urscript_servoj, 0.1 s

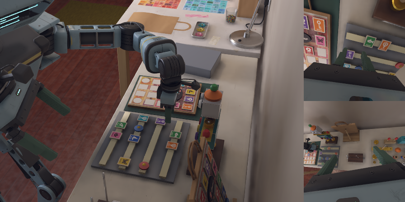R joints -15 142 75 75 118 -72 10, 610 -209 452, 54 36 -76, 50 -87 -5, 110. L joints 107 51 -74 89 83 -98 54, 558 337 71, -1 1 -100, 31 -95 -1, 43. Torso joints 387. Base. Camera 1055 -569 951, -42 66 -62, 85 53 -1
servoj([-0.2605, 2.4697, 1.3036, 1.3169, 2.0661, -1.2649, 0.1681]) # right
rq_move(0) # right
servoj([1.8735, 0.8877, -1.2837, 1.5453, 1.4479, -1.7187, 0.9448]) # left
rq_move(155) # left
set_torso([0.387])
set_base([0.000, 0.000, 0.0000])

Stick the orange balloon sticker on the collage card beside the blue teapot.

servoj([-0.2655, 2.4664, 1.3016, 1.3234, 2.0646, -1.2593, 0.1692]) # right
servoj([1.8882, 0.7378, -1.2983, 1.4225, 1.4218, -1.7094, 0.9613]) # left
rq_move(148) # left
set_torso([0.389])
set_base([0.000, 0.000, -0.0001])
